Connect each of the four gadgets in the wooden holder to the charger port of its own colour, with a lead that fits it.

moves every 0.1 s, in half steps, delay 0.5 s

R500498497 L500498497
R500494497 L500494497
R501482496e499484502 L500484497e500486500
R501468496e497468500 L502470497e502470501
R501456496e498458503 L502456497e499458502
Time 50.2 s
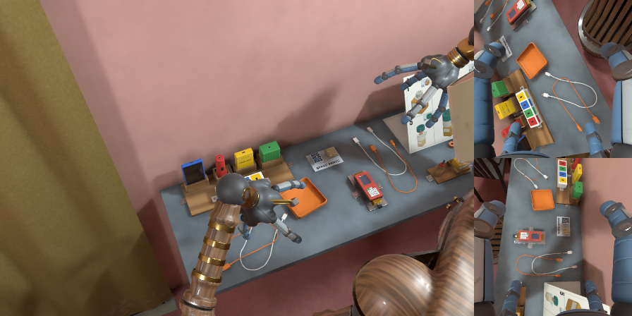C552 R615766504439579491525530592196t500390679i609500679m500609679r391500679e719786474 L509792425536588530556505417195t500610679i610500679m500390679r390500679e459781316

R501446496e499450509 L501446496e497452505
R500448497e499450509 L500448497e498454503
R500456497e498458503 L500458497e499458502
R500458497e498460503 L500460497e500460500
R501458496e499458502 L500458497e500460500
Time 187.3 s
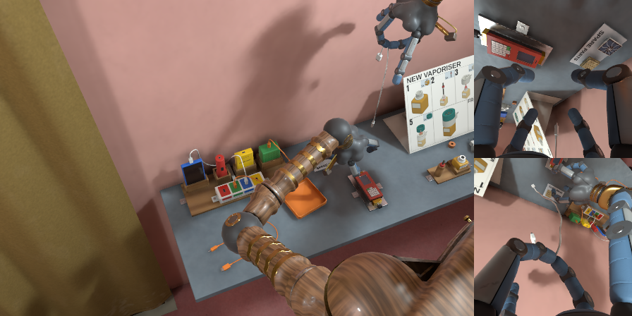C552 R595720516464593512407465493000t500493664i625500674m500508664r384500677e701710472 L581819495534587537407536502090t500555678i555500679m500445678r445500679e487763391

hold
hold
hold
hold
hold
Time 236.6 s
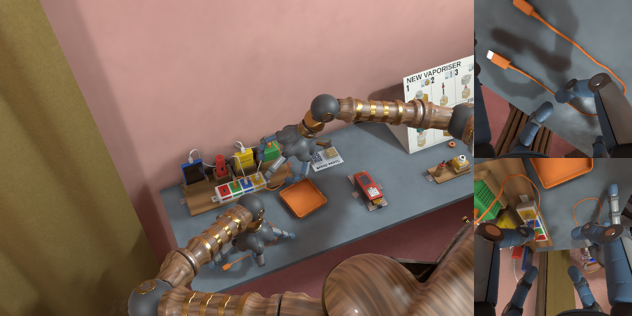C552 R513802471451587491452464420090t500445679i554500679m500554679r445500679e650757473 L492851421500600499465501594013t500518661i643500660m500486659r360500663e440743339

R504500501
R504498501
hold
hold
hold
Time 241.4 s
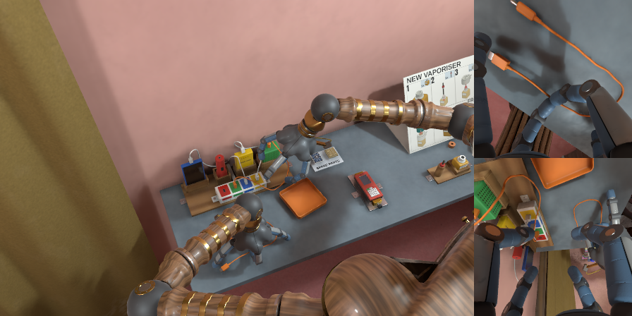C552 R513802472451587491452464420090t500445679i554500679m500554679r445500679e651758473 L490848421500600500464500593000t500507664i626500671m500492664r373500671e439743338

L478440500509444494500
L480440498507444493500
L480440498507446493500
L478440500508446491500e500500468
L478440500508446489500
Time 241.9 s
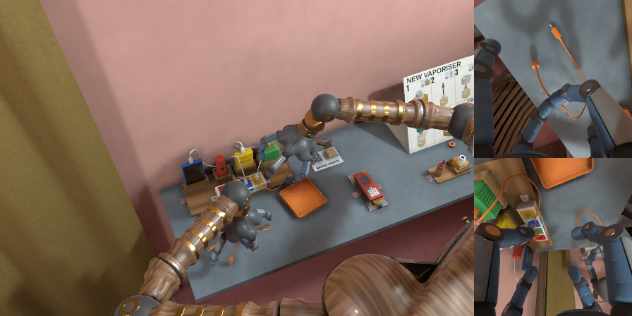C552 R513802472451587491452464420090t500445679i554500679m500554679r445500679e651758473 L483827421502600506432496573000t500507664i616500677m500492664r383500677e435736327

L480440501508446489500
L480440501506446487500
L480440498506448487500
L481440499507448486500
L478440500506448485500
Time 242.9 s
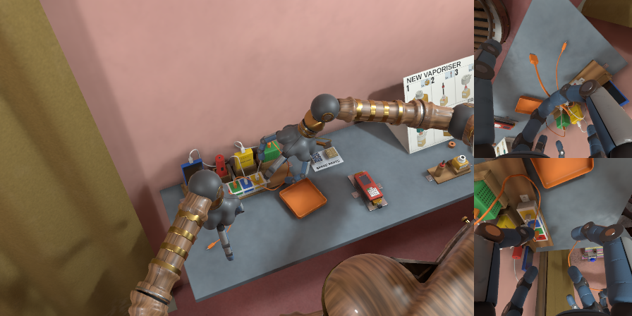C552 R513802472451587491452464420090t500445679i554500679m500554679r445500679e651757473 L469792422506596526405513472000t500507664i616500677m500492664r384500677e436740305

R502500497 L487384501505466486500
R495502489 L493382503502476490500e482440519
R488506479 L500380503502486494500e482428526
R480510469 L505378503e484426530
R471514461 L507382507e486424534
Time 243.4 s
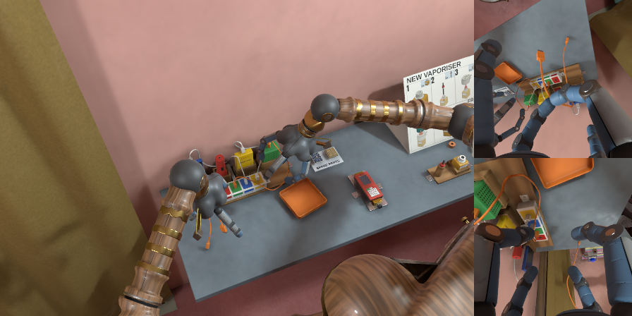C552 R513802472451587491452465420090t500445679i554500679m500554679r445500679e651758473 L463772422507594533429528435000t500507664i615500677m500492664r384500677e435737302

R462520449 L510394507500500500500e490426535
R457522443 L510408507e494438533
R455524439 L510432507e496458527
R454524436 L508456506e498474523
R454524436 L508478506e499486516
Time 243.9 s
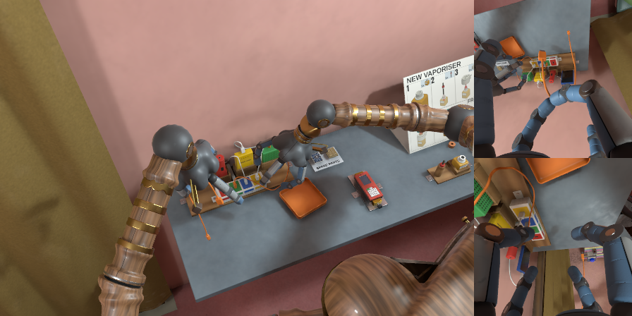C552 R509804467451587491452464420090t500445679i554500679m500554679r445500679e648758472 L462739423508593536443534425000t500507664i615500677m500492664r384500677e431720306

R455522439 L507492507
R456522440e446510480 L510500507
R460518445e450502480 L511498505
R467518453 L509500504
R476514461 L508500503
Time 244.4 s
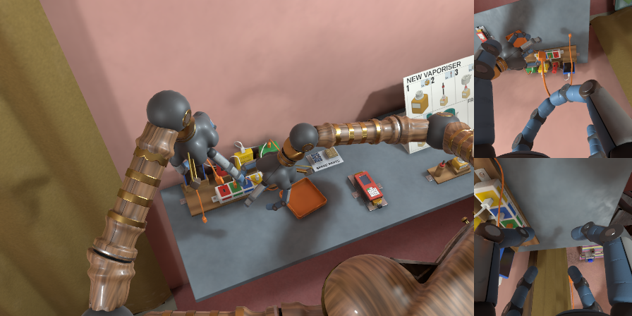C552 R494812449451587491451465420090t500445679i554500679m500554679r445500679e631763469 L464720425508593536443534425000t500507664i615500677m500492664r384500677e429704313

R482508473
R490504483
R497500491
hold
hold
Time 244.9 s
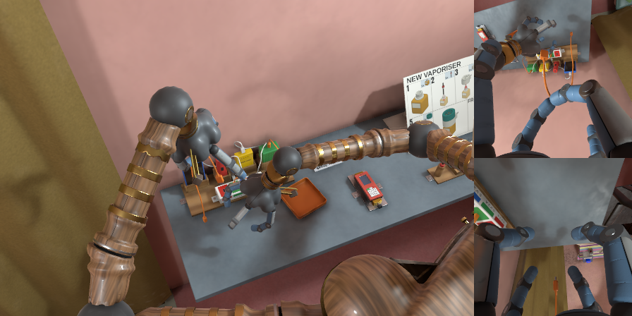C552 R483817436451587491452465420090t500445679i554500679m500554679r445500679e621765465 L465720427508593536443534425000t500507664i615500677m500492664r384500677e429703314

hold
hold
hold
L506496499
hold
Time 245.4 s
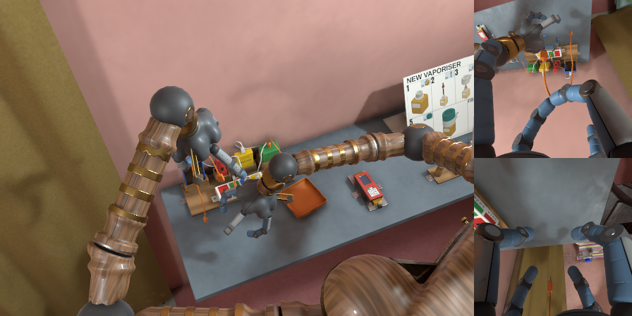C552 R481819433451587491452465420090t500445679i554500679m500554679r445500679e617766463 L465720427508593536443534425000t500507664i615500677m500492664r384500677e429703315

hold
hold
R498498499t500501500i499500500m500499500r501500500
R485490497t500507500i494500500m500493500r507500500
R467482494t500512500i488500500m500487500r512500500
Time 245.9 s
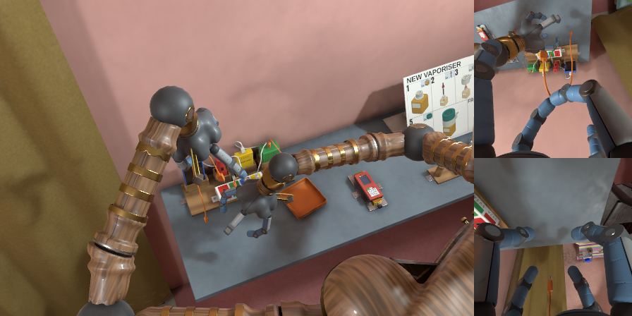C552 R481819433451587491452465420090t500445679i554500679m500554679r445500679e617766463 L465720427508593536443534425000t500507664i615500677m500492664r384500677e429703315

R453476494t500512500i488500500m500487500r513500500
R446470494t500513500i488500500m500487500r513500500
R444468493t500512500i488500500m500487500r513500500
R446470494t500503499i496500499m500495498r505500498
R456474494t500510496i485500494m500485494r515500494e450470492
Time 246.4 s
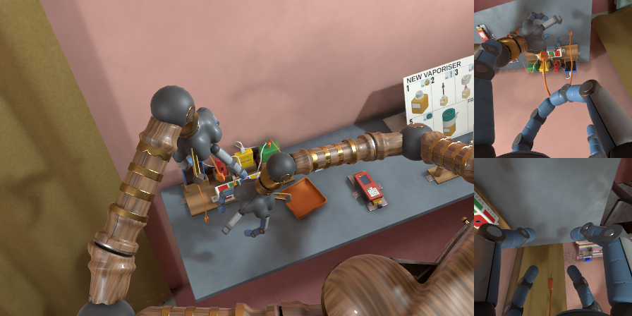C552 R478817433451587491452464420081t500450679i551500679m500550679r449500679e615766463 L465720427508593536443534425000t500507664i615500677m500492664r384500677e429703315

R467480494t500503500i495500500m500497500r504500500
R482488497t500504499i494500498m500494498r506500498
Rt500510495i485500493m500485493r515500493
Rt500500501i500500501m500500501r500500501
Rt500504499i494500498m500494498r506500498
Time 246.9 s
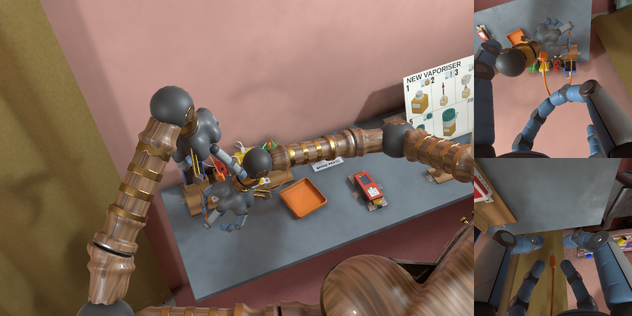C552 R462810431451587491452465420048t500466678i535500678m500533678r466500678e600759461 L465720427508593536443534425000t500507664i615500677m500492664r384500677e429703315

Rt500494504i510500505m500511505r490500505
hold
Rt500500503i502500504m500502504r498500504
R504498498502500501500t500504500i498500501m500498501r502500501
R502500497t500506499i496500500m500495500r504500500
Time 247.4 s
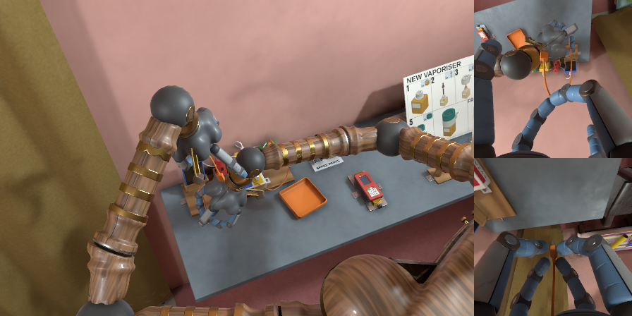C552 R459808431451587491452465420029t500474676i523500675m500522675r478500675e595756460 L465720427508593536443534425000t500507664i615500677m500492664r384500677e429703315

R501500498503500500500t500506500i495500500m500495500r505500500
R503500500i495500500m500495500r505500500
Rt500505500i495500500m500495500r505500500
Rt500506500i495500500m500495500r505500500
Rt500505500i495500500m500495500r505500500
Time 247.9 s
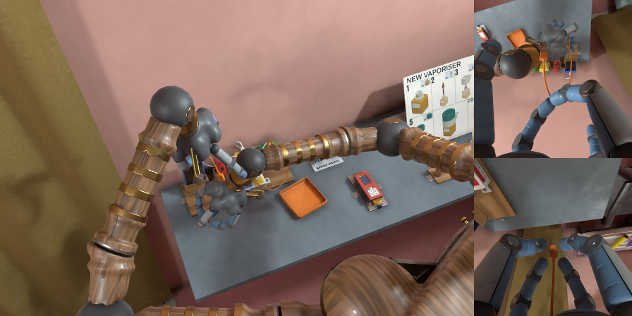C552 R459809431450586492452465420032t500474679i527500679m500526679r474500679e595756460 L465720427508593536443534425000t500507664i615500677m500492664r384500677e429703315

Rt500505500i494500500m500494500r505500500
Rt500506500i494500500m500494500r506500500
Rt500506500i494500500m500494500r506500500
Rt500501499i498500499m500499499r506500499
Rt500506496i491500495m500491495r508500496
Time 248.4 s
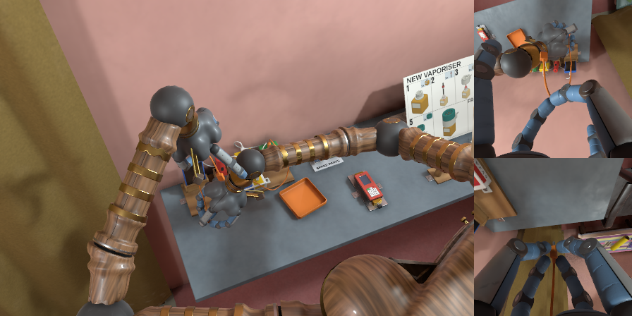C552 R459809431451587493452466419017t500483679i520500679m500519679r481500679e595756460 L465720427508593536443534425000t500507664i615500677m500492664r384500677e429703315

Rt500515491i480500487m500479487r519500488
Rt500522486i470500479m500469479r528500479
Rt500523485i468500477m500467477r530500478
Rr528500479
hold
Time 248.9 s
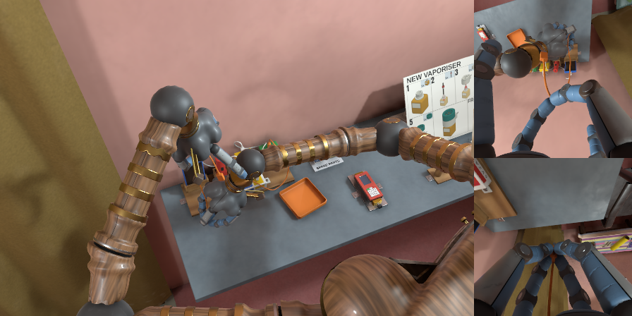C552 R459809431451587493452466419009t500487680i516500680m500515680r487500680e595756460 L465720427508593536443534425000t500507664i615500677m500492664r384500677e429703315

hold
R511482508 L497506491
R520466521 L490516483502500501500
R529448535 L482524473505500503500
R540432545 L475532463504498505500
R545412551e534462538 L469542457505498506500
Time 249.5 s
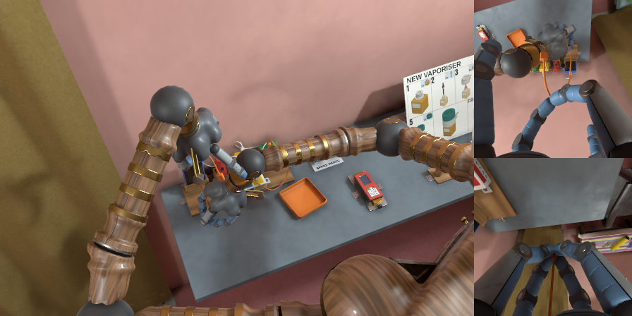C552 R459809431451587493452466419005t500489679i514500679m501513679r489500678e595756460 L465720427508593536443534425000t500507664i615500677m500492664r384500677e429703315

R547400555e533452540 L464552453507498507500
R545390551498500499500e528448537 L460564453506498509500
R540384540e520444531 L462572457506498509500
R534378528498500499500e508436527 L471582468506498509500
R524372514e497432522 L480588479506498509500
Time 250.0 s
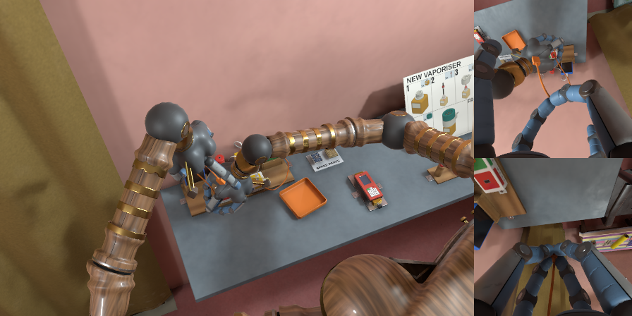C552 R464798438451587493452466419005t500489679i514500679m501513679r489500678e600752465 L460725422506592538443535426000t500507664i615500677m500492664r384500677e430710307

R516372501e483430515 L496590499506498509500
R507370486e473426508 L510590517505498506500
R498372472e464422502 L525582534504498505500
R490378459e453422494 L536574547502498504500
R484384450e444424486 L539562552
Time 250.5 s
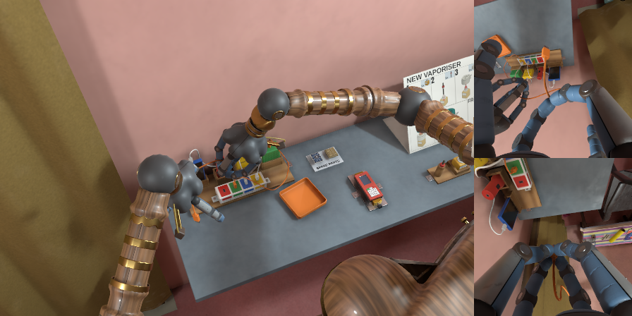C552 R475768450450586493451465420005t500489679i514500679m501513679r489500678e608738475 L449745411498589545441535427000t500507664i615500677m500492664r384500677e435728287

R478392444e442426479 L538550551500498503500
R480408445499500502500e450440477 L535538544
R483424451e454452478 L531528536502500501500
R488446465t501522486i468499478m499468478r527500481e465460480 L525518527
R494464477 L519512518t500494495i500500499
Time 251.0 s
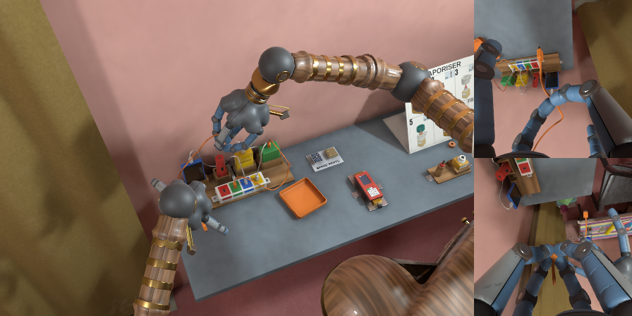C552 R476734445451587492451465420005t500489679i514500679m501513679r489500678e601717477 L452769417493587549441536428000t500507664i615500677m500492664r384500677e441746287

R500480490 Lt500499496i508500496m500504494r492500496
L506500502t500510499i517500491m500492497r481500489
Rt500522485m500468477r529500478 Lt500516499i523500487m500484499r478500486
Lt500515501i519500487m500484502r484500489
R504498498 Li513500490r488500491
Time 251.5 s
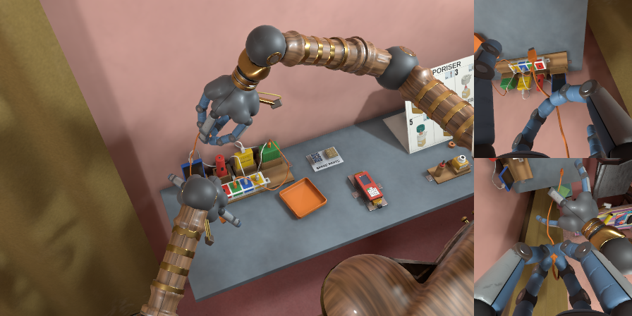C552 R469711432451587492451465420005t500489679i514500679m501513679r489500678e589701472 L459779428492587549441535428000t500507664i615500677m500492664r384500677e442751298

Li508500493r492500494
Lr494500495
hold
hold
L503498495
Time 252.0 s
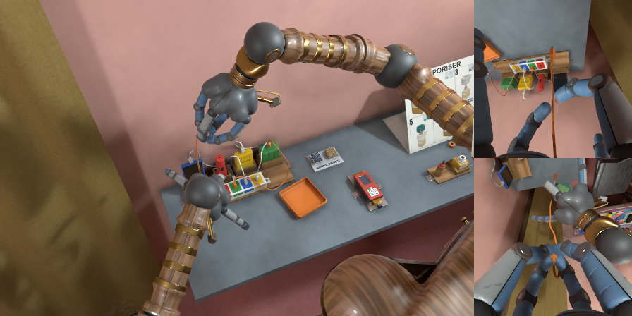C552 R469709431450586492451465420005t500489679i514500679m501513679r489500678e588699471 L461780430492587549441536428026t500523663i640500663m500478663r362500663e442752299

L506502480
L511510459
L515526437
L516546424
L515574430e549542419
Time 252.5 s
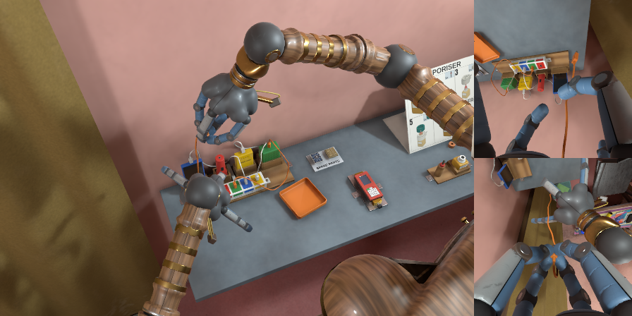C552 R469709431450586492451465420005t500489679i514500679m501513679r489500678e588699471 L461780430492587549441536428029t500525663i645500658m500476663r354500657e442752299

L512596445e554544430
L510598461e550540445
L508586471e543532459
L508564479
L506542485
